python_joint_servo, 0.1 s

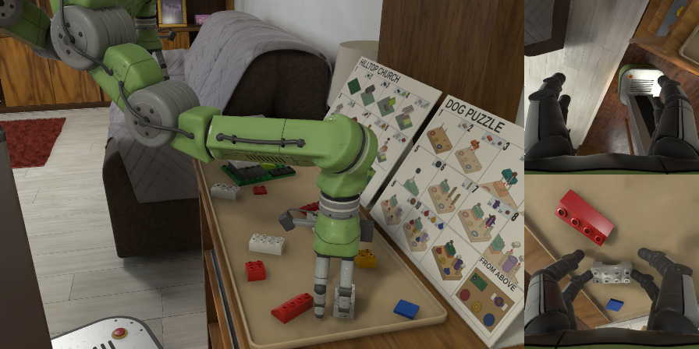R joints 60 7 28 60 141 116 37, 311 -591 28, 0 0 -100, 71 71 0, 76, tips 18 -46 147, 18 46 147, -18 37 146, -18 -38 147. L joints 22 -37 82 70 65 -154 133, 392 320 190, 0 0 -100, 0 -100 0, 126, tips 18 74 147, 18 -74 147, -18 -74 147, -18 74 147. Torso joints 748. Base. Camera -147 -1058 523, 52 75 -41, 83 -56 0
right.servo_j([1.042, 0.127, 0.485, 1.044, 2.463, 2.030, 0.639])
right.gripper.move(0.076)
right.move_thumb(0.018, -0.046, 0.147)
right.move_index(0.018, 0.046, 0.147)
right.move_middle(-0.018, 0.037, 0.146)
right.move_ring(-0.018, -0.038, 0.147)
left.servo_j([0.375, -0.645, 1.423, 1.228, 1.131, -2.681, 2.327])
left.gripper.move(0.126)
left.move_thumb(0.018, 0.074, 0.147)
left.move_index(0.018, -0.074, 0.147)
left.move_middle(-0.018, -0.074, 0.147)
left.move_ring(-0.018, 0.074, 0.147)
torso.move(0.748)
base.move(0.000, 0.000, 0.000)

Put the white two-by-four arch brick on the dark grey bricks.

right.servo_j([1.040, 0.121, 0.495, 1.050, 2.455, 2.045, 0.633])
right.move_thumb(0.018, -0.047, 0.147)
right.move_middle(-0.018, 0.024, 0.144)
right.move_ring(-0.018, -0.024, 0.145)
